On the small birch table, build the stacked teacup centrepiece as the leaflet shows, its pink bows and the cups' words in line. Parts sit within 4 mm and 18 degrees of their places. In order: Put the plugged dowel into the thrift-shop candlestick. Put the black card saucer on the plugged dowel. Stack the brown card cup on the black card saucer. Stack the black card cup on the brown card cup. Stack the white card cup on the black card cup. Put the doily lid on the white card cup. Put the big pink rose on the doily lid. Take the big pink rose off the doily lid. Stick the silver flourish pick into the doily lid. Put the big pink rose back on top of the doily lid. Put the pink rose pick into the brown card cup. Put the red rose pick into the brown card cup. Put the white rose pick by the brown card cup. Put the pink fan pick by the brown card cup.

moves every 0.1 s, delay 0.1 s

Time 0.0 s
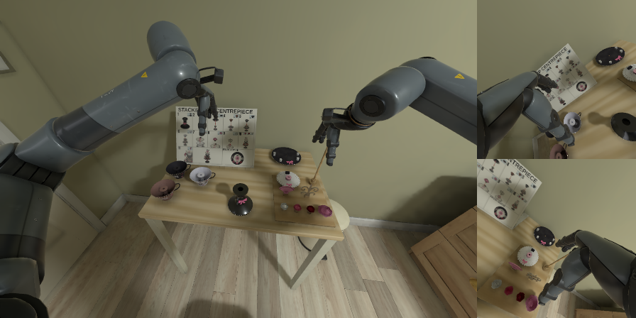C538 R566569351500600501512499599096t517487622i529606624m506607625r482607621e621543261 L476554365500600499488499401096t517513622i529394623m506393625r482393621e402548301 E507539

hold
B500500504
B500500515
B500500530
R498500500 L498500500 B500500545
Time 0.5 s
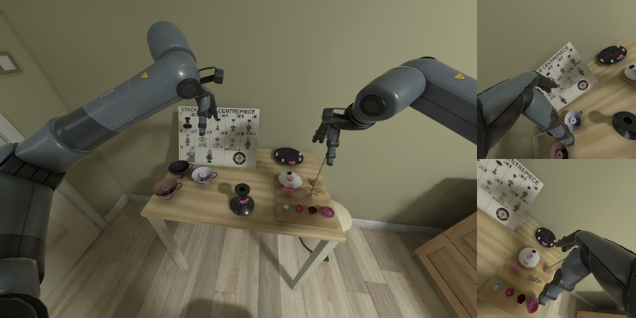C538 R566569351500600501512499599096t517487622i529606624m506607625r482607621e620543261 L476554365500600499488499401096t517513622i529394623m506393625r482393621e401548302 E507539

R497500501 L496500500 B500500556
R497499501 B500500564
B500500569
B500500573
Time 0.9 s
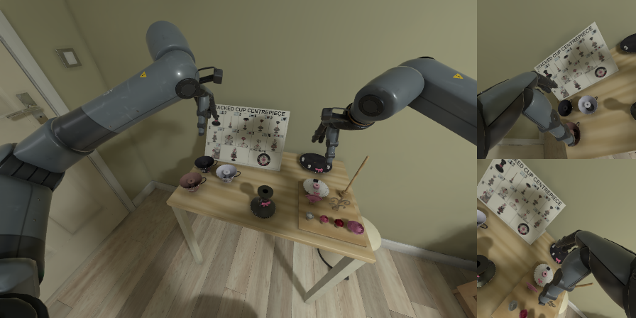C538 R566569351500600501512499599096t517487622i529606624m506607625r482607621e621543261 L476554365500600499488499401096t517513622i529394623m506393625r482393621e401548301 E507539

B500500573
B500500569
B500500563
B500500554
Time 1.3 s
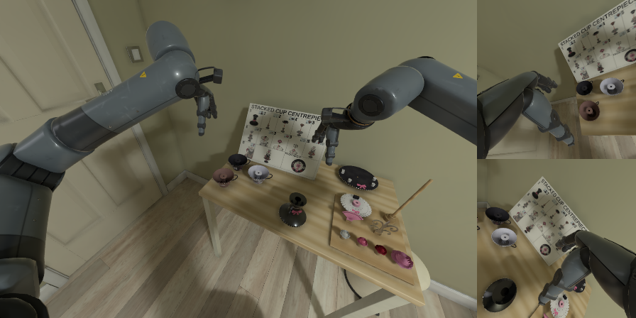C538 R566569351500600501512499599096t517487622i529606624m506607625r482607621e621543261 L476554365500600499488499401096t517513622i529394623m506393625r482393621e402548301 E507539

R501500499 B500500542
B500500529
R502500499 L502500500 B500500514
R503500499 L503500500
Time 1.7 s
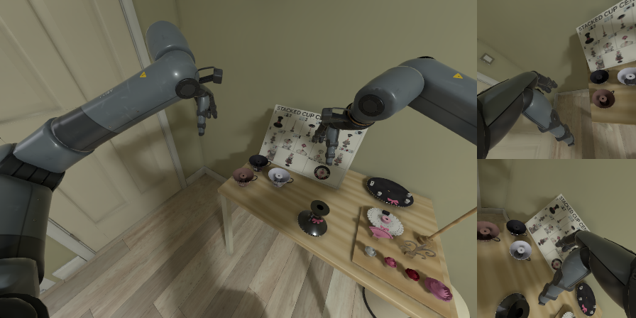C538 R566569351500600501512499599096t517487622i529606623m506607625r482607621e621543261 L476554365500600499488499401096t517513622i529394623m506393625r482393621e402548301 E507539

hold
hold
R499500500
hold
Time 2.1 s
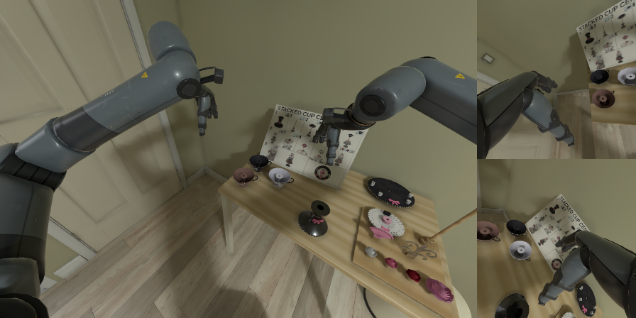C538 R566569351500600501512499599096t517487622i529606623m506607625r482607621e621543261 L476554365500600499488499401096t517513622i529394623m506393625r482393621e402548301 E507539

hold
hold
E497500
E479500
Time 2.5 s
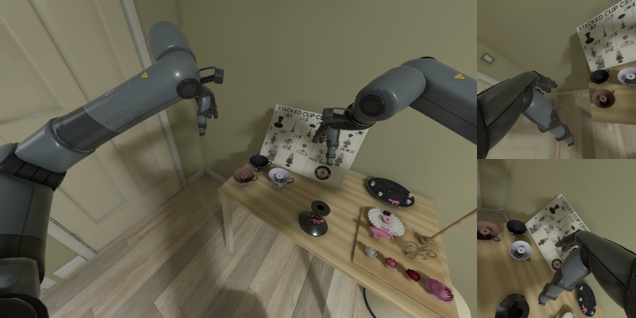C538 R566569351500600501512499599096t517487622i529606623m506607625r482607621e621543261 L476554365500600499488499401096t517513622i529394623m506393625r482393621e402548301 E507539

E450500
E417500
E392500
E383500
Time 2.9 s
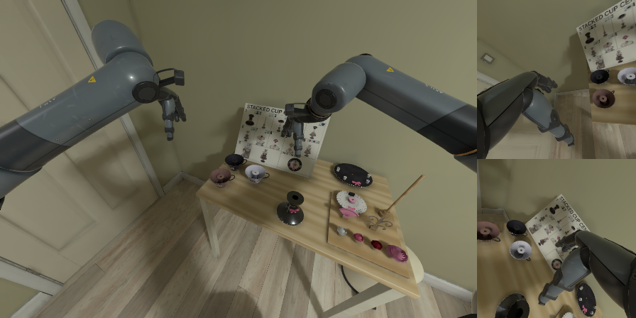C538 R527569365500600501482499598096t517487622i529606623m506607625r482607621e606543295 L437554352500600499518499402096t517513622i529394623m506393625r482393621e384548269 E490539

E393500
E420500
hold
hold
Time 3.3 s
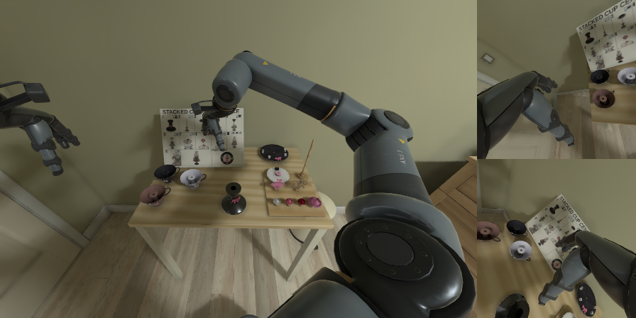C538 R473569365499600501446499584096t517487622i529606623m506607625r482607621e572543331 L394554319501600499554499416096t517513622i529394623m506393625r482393621e377548222 E467539

hold
hold
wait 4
Rr500495501
Rr502473499
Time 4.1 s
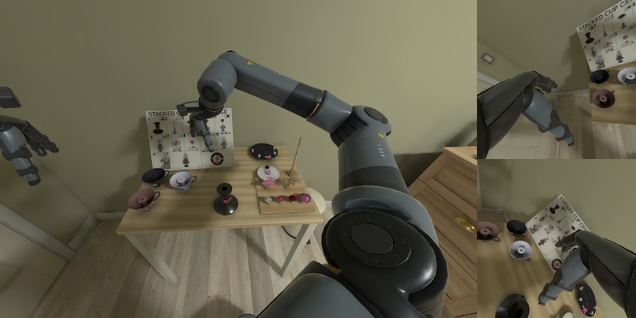C538 R469569364499600501444499583096t517487622i529606623m506607625r482607621e570543332 L392554316501600499556499417096t517513622i529394623m506393625r482393621e377548220 E466539

Rr505441478
Rr504441453
Rr502465449
Rr500491467
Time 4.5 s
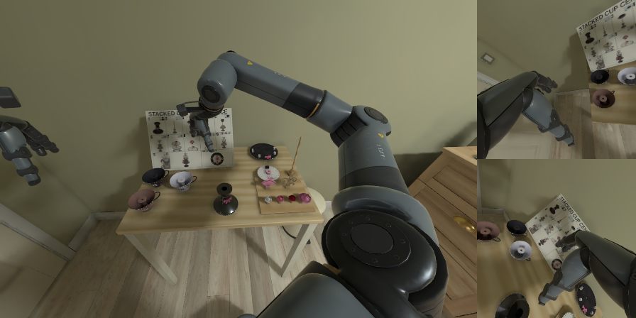C538 R469569364499600501444499583096t517487622i529606623m506607625r487543588e570543332 L392554316501600499556499417096t517513622i529394623m506393625r482393621e377548220 E466539

Rr500499491
Rr500500497
hold
Lr500505501
Rr500500499 Lr502527499
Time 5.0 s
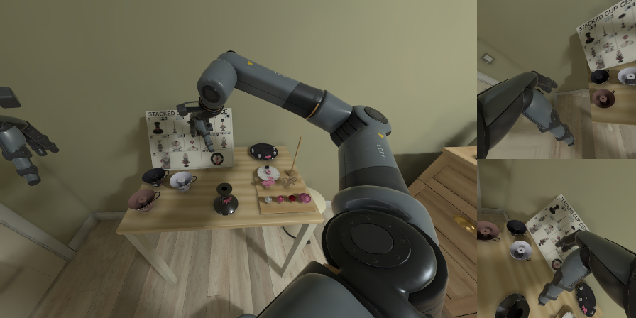C538 R469569364499600501444499583096t517487622i529606623m506607625r487540567e570543332 L392554316501600499556499417096t517513622i529394623m506393625r482394621e377548220 E466539

Lr505559478
Lr504559453
Lr502535449
hold
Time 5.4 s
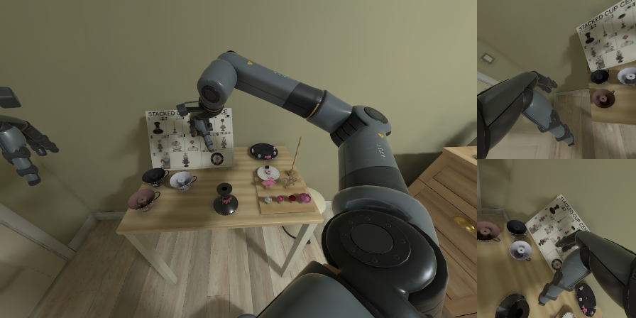C538 R469569364499600501444499583096t517487622i529606623m506607625r487540567e570543332 L392554316501600499556499417096t517513622i529394623m506393625r487460579e377548220 E466539

hold
Lr500500497
R503500500500501500500t500502500i500499500m500499500 L501501501500501500500
R508500502500503500500t500506502i500497501m500497501r500500499 L503505503500503500500r500500499
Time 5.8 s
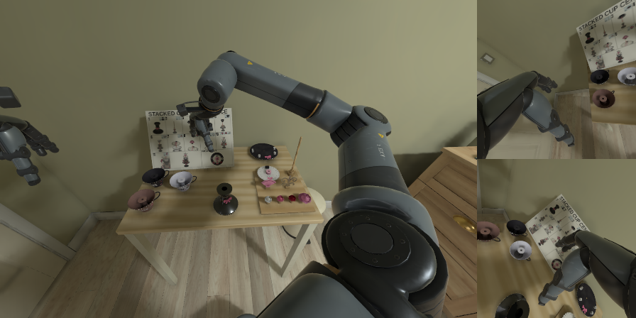C538 R470569364499600501445499583096t517487622i529606624m506607625r487540567e570543332 L393555317501600499555499417096t517513622i529394623m506393625r487460567e378548220 E466539

R517500505500507500500t500504501m500496500r500501500 L507511506501506500500
R530501508501512500500t500508503i500494502r500500499 L512519511502511500500
R540501510501515500500t499500500i500497500m500500499r500500501 L516526514502514500500
R545501511500517500500t500503500i500495500m500496500 L519529516502516500500
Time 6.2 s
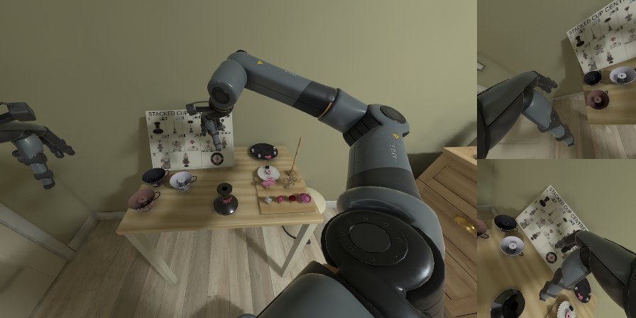C538 R482569368499600502459498591091t517494624i528600625m506603625r487540566e579540327 L397563321501600501542501409096t517513622i529394623m506393625r487460567e378553220 E466539

R546501512500518499500t500502500m500495500 L519529517503517500500
R546501513501518499500t500504500i500496500m500495500 L519531517503517500500
R546501513501518499500t500507500i500495500m500492500 L519532517503517501500
R546501512501518500500t500508500i500495500m500495500 L519531517503517500500
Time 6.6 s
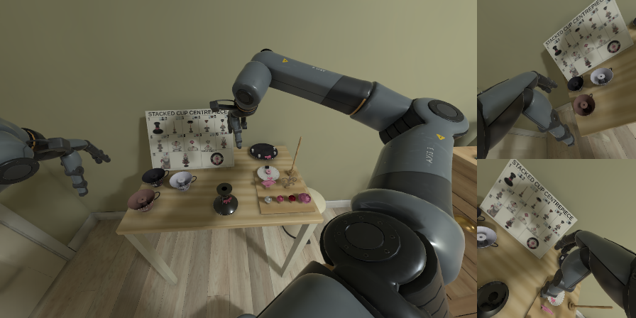C538 R502570373500600503486497599081t517498624i528595625m506597624r487540567e590533316 L406576329501600505517505402096t517513622i529394623m506393625r487460567e379561222 E466539

R546502512500518500500i499492500m500492500r500500499 L518531517503517500500
R546502512500519499500i500495500 L518530517503517500500
R545501513501518499500t500506500i499493500m500492500 L518530517503517500500
R547501513501518499500t500509500m500494500 L518531517503517500500
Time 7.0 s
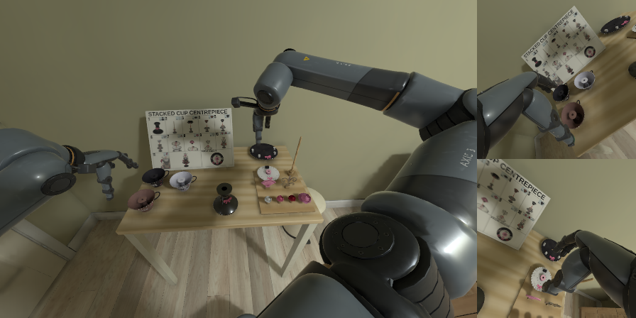C538 R523571379501600503514497599067t517505624i527587625m506589625r487540566e596526305 L414589336503600508491508401096t517513622i529394623m506393625r487460567e381569226 E466539

R546501512500518499500t500510500i499492500m500492500 L518531517503517500500
R546501512501518500500t500509500i500495500m500493500 L519530517503517500500
R546502513501518500500t500509500i499492500m500492500 L518530517502516500500
R546502513501518499500t500508500i500495500m500495500 L517529516502515500500e509507515
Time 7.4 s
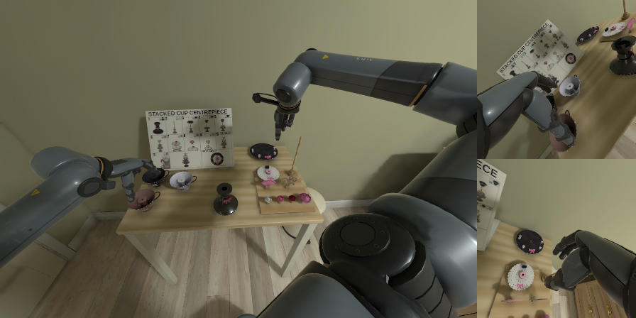C538 R543571385501600504541496591047t517516624i527580625m506579625r487540566e598520298 L423603344505599511465512407096t517513622i529394623m506393625r487460567e385575232 E466539

R545501512501518499500t500509500i499492500m500492500 L514524514502513500500
R543501511501517499500t500503500m500495500 L510516509502509500500
R537501510500515499500t500504500i499494500m500495500e501502499 L506509505502505500500
R527501507500511500500t500504500i499494500m500495500e501503501 L502504502501502500500
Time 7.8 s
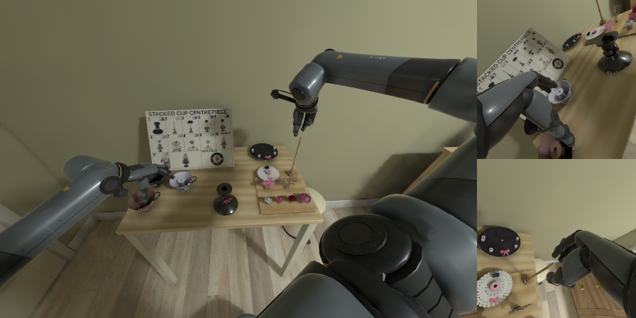C538 R562572390503600504562495578032t517523624i526572625m506572625r487540566e598519296 L428611349507599512452514413096t517513622i529394623m506393625r487460567e388577236 E466539

R515500504501506500500m500495500e501502500
R506499501t500506498i500497499m500497499 L500499500
Rt501514496i499493498m500494498r500500498
R500500500t500499500i500499500m500499500r500500501
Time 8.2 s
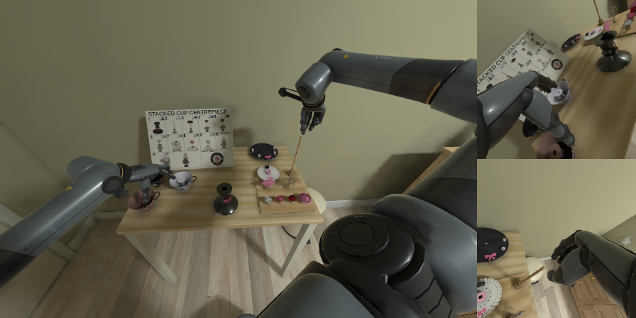C538 R566572391503600504567495574018t517531622i525566624m506567624r487540566e598519295 L428611349507599512452514414096t517513622i529394623m506393625r487460567e388577237 E466539

Ri500501501r500500501
R500502501
R498506502
R497511503
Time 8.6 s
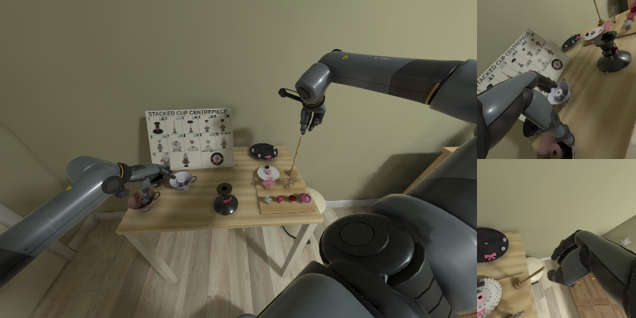C538 R566573391503600504567494574023t517527624i525566625m506567624r487540567e598520296 L428611349507599512452514414096t517513622i529394623m506393625r487460567e388577237 E466539

R496518505
R496522505
R497521503
R499516501
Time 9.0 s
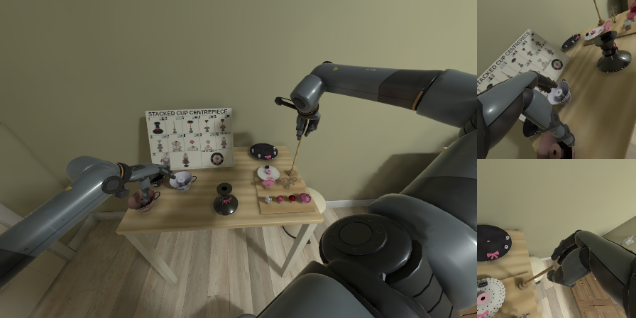C538 R565582393503600504567495574023t517527624i525566625m506567624r487540567e597522299 L428611349507599512452514414096t517513622i529394623m506393625r487460567e388577236 E466539

R500510500
R500506500
hold
hold
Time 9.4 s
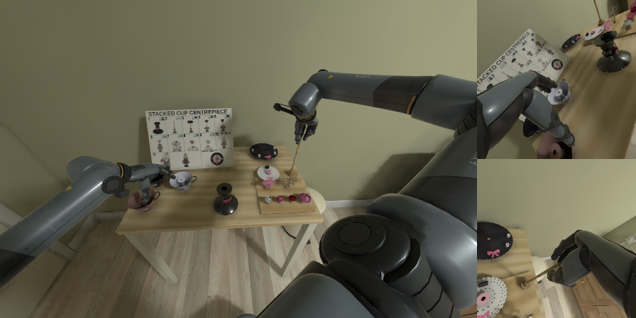C538 R565585393503600504566494574023t517527624i525566625m506567624r487540567e597523300 L428611349507599512452514414096t517513622i529394623m506393625r487460567e388577237 E466539

R500500499t500502500i500498500m500499500
Rt500506500i499494500m500495500
hold
Rt500505500i499494500m500495500
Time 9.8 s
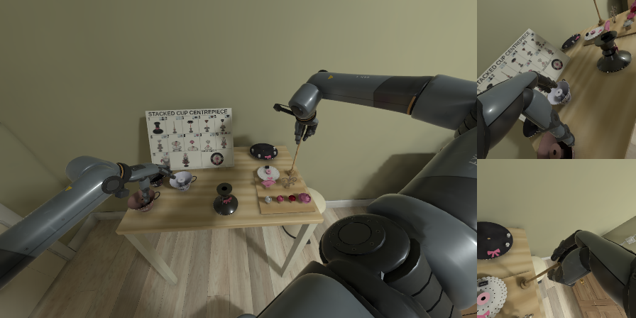C538 R565585393503600504566494574015t517531624i525562625m506563624r487540567e597523300 L428611349507599512452514414096t517513622i529394623m506393625r487460567e388577237 E466539

Rt500505500i499494500m500495500
Rt500505500i499494500m500495500
Rt500505500i499493500m500495500
Rt500505500m500495500
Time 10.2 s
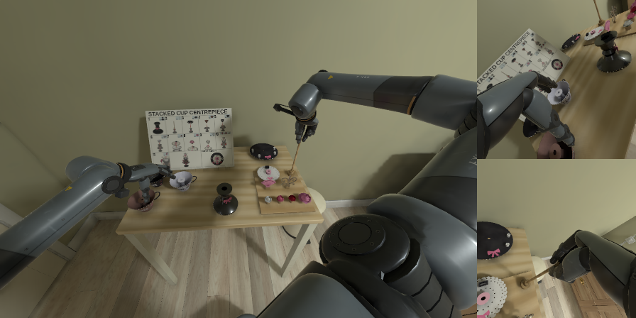C538 R565585393503600504566494575003t517537624i524555625m506557624r487540567e597523300 L428611349507599512452514414096t517513622i529394623m506393625r487460567e388577237 E466539

Rt500505500i500496499m500495500
Rt500502499i500497499m500499500
Rt500503498i500497499m500499499r500500498
Rr500500497
Rt500505499i500497499m500498499
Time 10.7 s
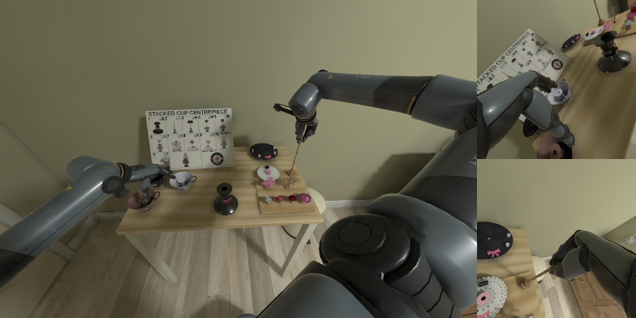C538 R565585393503600504566494575000t517538624i524552625m506555625r487540566e597523300 L428611349507599512452514414096t517513622i529394623m506393625r487460567e388577237 E466539

R500499500r500500498
R500495500
R499489500
R494482497500498500500
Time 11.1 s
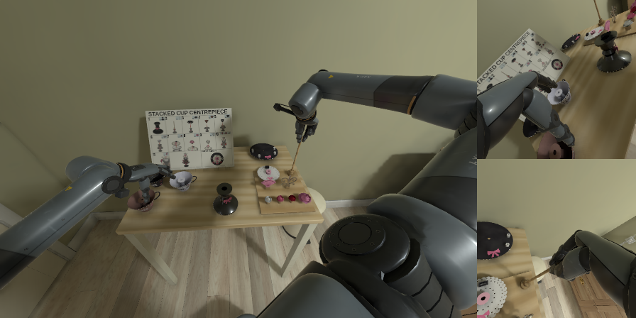C538 R564584393503600504566494575000t517539624i524551625m506556625r487540563e597522300 L428611349507599512452514414096t517513622i529394623m506393625r487460567e388577237 E466539

R486478492500495500500
R473478484500490500500
R462480478499486500500
R456482475499484500500
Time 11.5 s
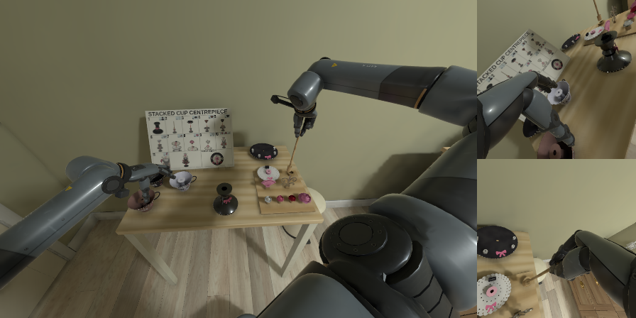C538 R556575388503600505558494581000t517539624i524551625m506556625r487540563e598520297 L428611349507599512452514414096t517513622i529394623m506393625r487460567e388577237 E466539

R455482474500483500500
R455483474500483500500
R455483474499483500500
R454483474499482501500
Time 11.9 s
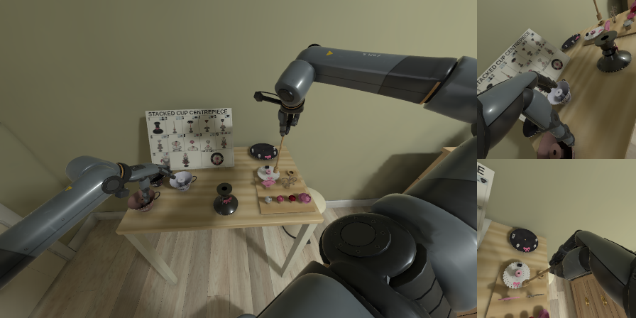C538 R536567377503600506535494593000t517539624i524551625m506556625r487540563e598520297 L428611349507599512452514414096t517513622i529394623m506393625r487460567e388577237 E466539

R454482475499482501500
R455483475499483500500
R455484474500483500500
R454488474500483500500
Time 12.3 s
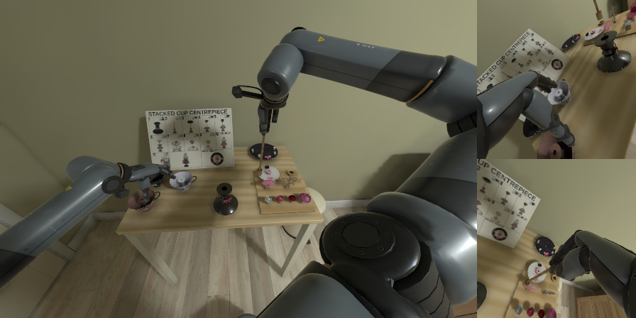C538 R516559366501600505509495599000t517539624i524551625m506556625r487540563e595525306 L428611349507599512452514414096t517513622i529394623m506393625r487460567e388577237 E466539

R453493474499483501500e481518533
R453497474499483501500e476517533
R453499473500483500500e473515532
R462500478500486500500e475512525
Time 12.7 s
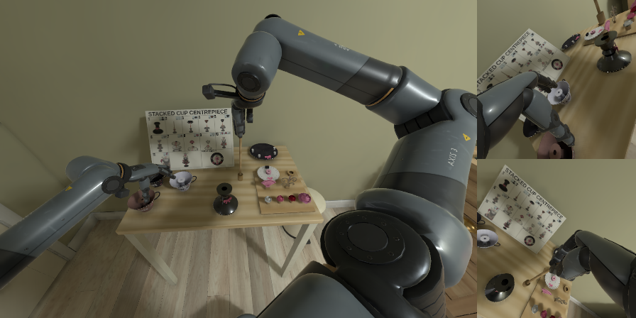C538 R495557354499600505483495598000t517539624i524551625m506556625r487540563e585533320 L428611349507599512452514414096t517513622i529394623m506393625r487460567e388577237 E466539

R473500485500490500500
R486500492
R496500497500498501500
hold
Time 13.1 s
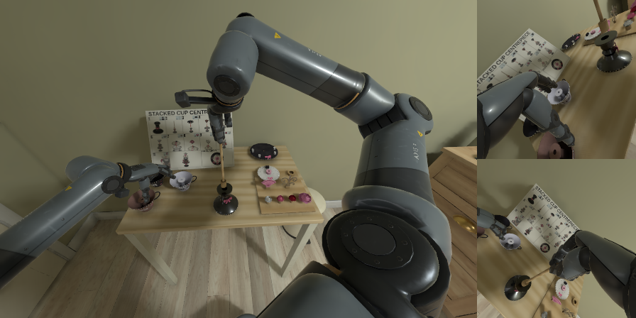C538 R485556348499600505471495596000t517539624i524551625m506556625r487540563e579535325 L428611349507599512452514414096t517513622i529394623m506393625r487460567e388577237 E466539

hold
R501504503
R501509505501500499500
R501510504
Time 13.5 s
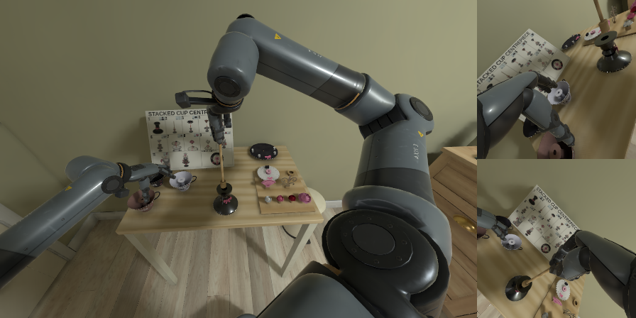C538 R486558349499600505471494595000t517539624i524551625m506556625r487540563e580535325 L428611349507599512452514414096t517513622i529394623m506393625r487460567e388577237 E466539

R500508501
hold
hold
hold
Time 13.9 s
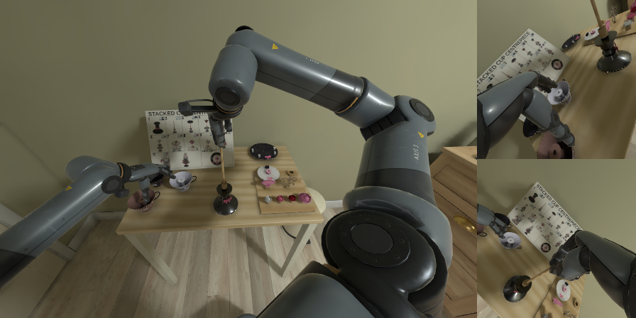C538 R486561350500600506471494595000t517539624i524551625m506556625r487540563e580536325 L428611349507599512452514414096t517513622i529394623m506393625r487460567e388577237 E466539

R500501500
hold
R500502499
R499502499
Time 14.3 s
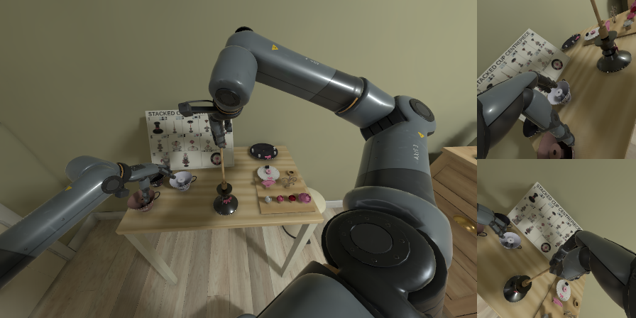C538 R486561350500600506471494595000t517539624i524551625m506556625r487540563e581536325 L428611349507599512452514414096t517513622i529394623m506393625r487460567e388577237 E466539

R499502500
R500503500
R501504500
R500504500
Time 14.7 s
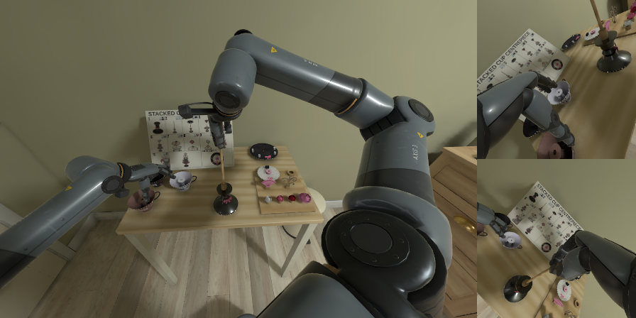C538 R485562350500600506471494595000t517539624i524551625m506556625r487540563e581536324 L428611349507599512452514414096t517513622i529394623m506393625r487460567e388577237 E466539

R500505500
R500506500
R500506500
R500505499
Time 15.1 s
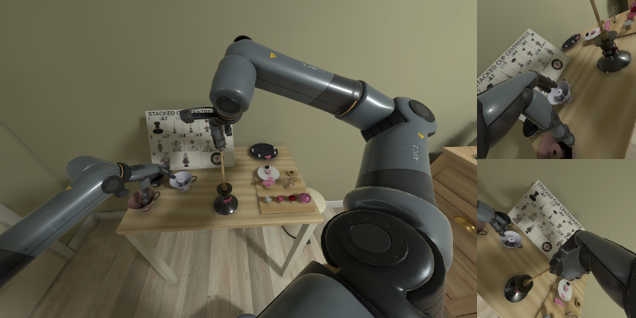C538 R485565350500600506471494595000t517539624i524551625m506556625r487540563e581536324 L428611349507599512452514414096t517513622i529394623m506393625r487460567e388577237 E466539

R500505499
R500505500
R500505500
R500505500
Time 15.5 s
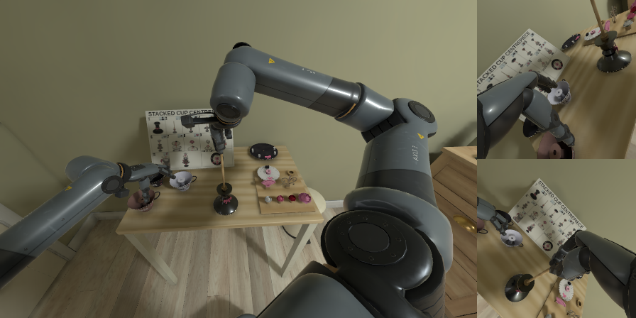C538 R485567350500600506471494595000t517539624i524551625m506556625r487540563e582537324 L428611349507599512452514414096t517513622i529394623m506393625r487460567e388577237 E466539

R501505500
R501503500
R500501500
hold
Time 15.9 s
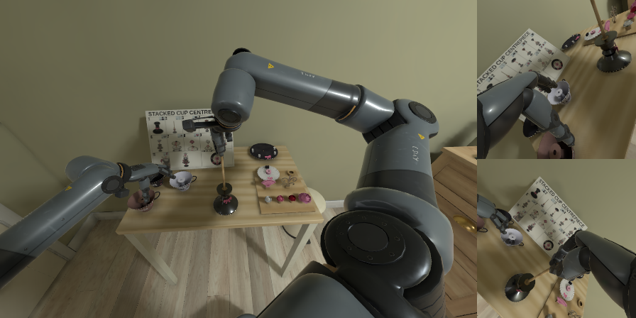C538 R485569350500600506471494595000t517539624i524551625m506556625r487540563e582537324 L428611349507599512452514414096t517513622i529394623m506393625r487460567e388577237 E466539

hold
Rt501503499i500499500
Rt500501500m500499500
Rt500499500i500501500m500501500
Rt500499500m500502500
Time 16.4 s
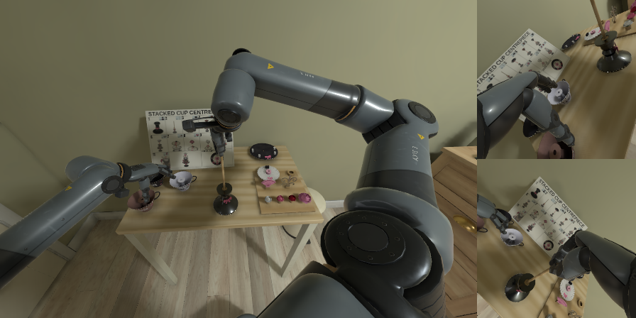C538 R485569350499600506471494595000t517539624i524551625m506556625r487540563e582537324 L428611349507599512452514414096t517513622i529394623m506393625r487460567e388577237 E466539

Rt500498500i500503500m500502500
Rt500497500i500503500m500503500
Rt500494500i501511501m500505500r500500501
Rt500494500i501511500m500506500r500500502
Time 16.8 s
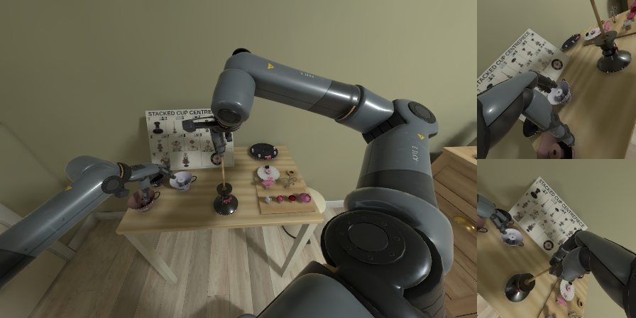C538 R485569350499600506471494595004t517536624i524553625m506559625r487540563e582537324 L428611349507599512452514414096t517513622i529394623m506393625r487460567e388577237 E466539

Ri501508500m500503500
Rr500500502
hold
Rr500500501
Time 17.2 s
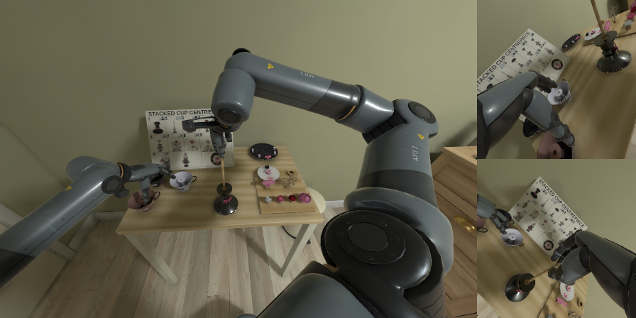C538 R485569350499600506471494595016t517531624i525563625m506563625r487540566e582537324 L428611349507599512452514414096t517513622i529394623m506393625r487460567e388577237 E466539

Rr500500501
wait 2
R500496500 L499496497500502500500
R500491500 L498491495500505500500
R500483500 L497483491500509500500
R502480501500501500500t500498500i500501500m500501500 L496476487500512500500
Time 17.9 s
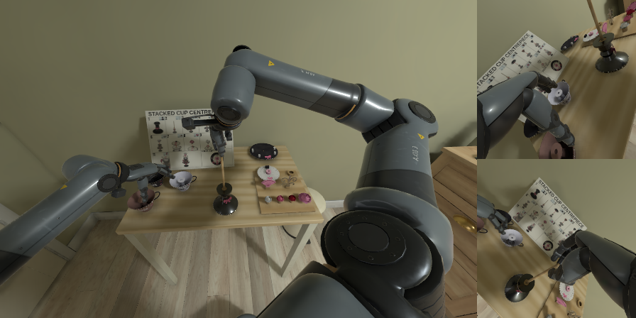C538 R485566350500600506471494595016t517531624i525563625m506563625r487540567e581536324 L427608347508599512447514416096t517513622i529394623m506393625r487460567e387575236 E466539

R512492507500502500500i500502500 L495471485500515500500
R524507514500503500500i500501500 L496468484499516500500
R531519520500503500500t500497500i500503500m500504500 L496467484499516500500
R533526525500503500500t500499500i500501500m500502500 L496468483499517500500
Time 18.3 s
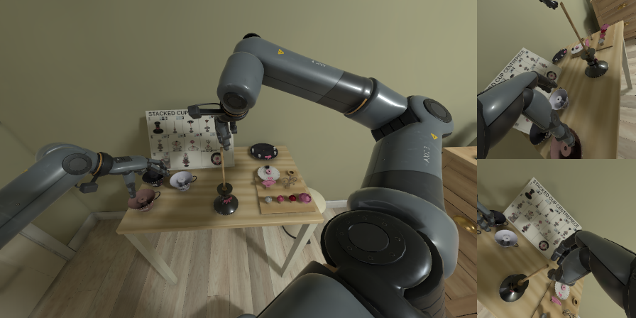C538 R493565354500600506474494596019t517529624i525564625m506564625r487540567e589532316 L425595340510599510430514430096t517513622i529394623m506393625r487460567e385569235 E466539

R528529532500504500500t500495500i501505500m500506500 L494468483499517500500
R522529537500505500500t500499500i500501500m500501500 L494469484499516500500
R519529540499505500500t500494500i501506500m500506500 L494471486499515500500
R518529541500504501500t500499500i500501500m500500499 L495474487499514500500
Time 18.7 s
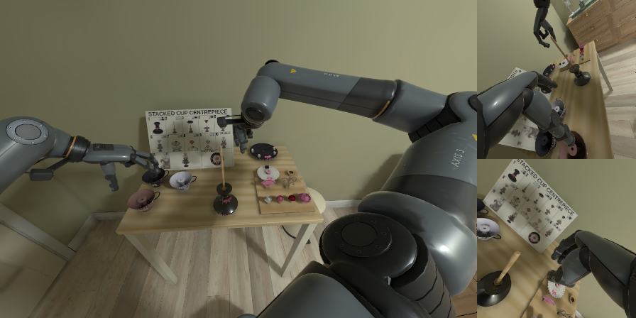C538 R504577369500600506480495598026t517526624i525568625m506568625r487540567e593531311 L423582333512599507415514450096t517513622i529394623m506393625r487460567e384563237 E466539

R518530542500504501500t500494500i501506500m500506500 L497480490499511499500e500488503
R519529541500504500500t500499500i500501500m500500499 L498487494499506499500
R518529541500504500500t500494500i501506500m500506500 L499494497500503500500
R517530541501504500500t500499500i500501500m500501500 L500499499500501500500
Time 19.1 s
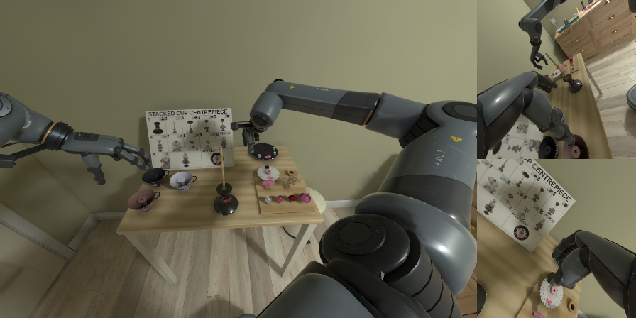C538 R512591387500600504486496599034t516522624i526572625m506572625r487540567e592537315 L421574329513599505409514462096t517513622i529394623m506393625r487460567e384560238 E466539

R517530542501504500500t500494500i500505500m500506500
R518529541500505500500 L500500500
R518529541500505501500m500503500
R517529542501504501500
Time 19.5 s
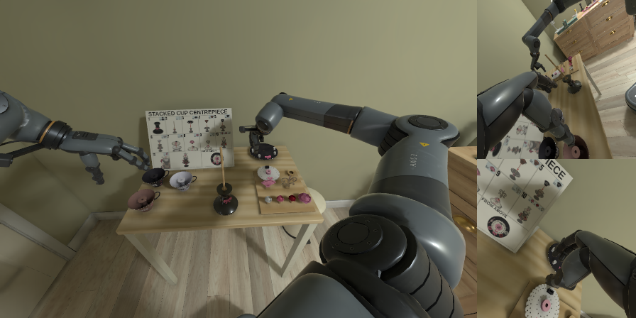C538 R520604405500600503492497600045t516516624i526577625m506578625r487540567e588546321 L422574329513599505408514462096t517513622i529394623m506393625r487460567e384560238 E466539

R516528541501504500500
R514526536500504500500
R510519527501503500500
R506511517
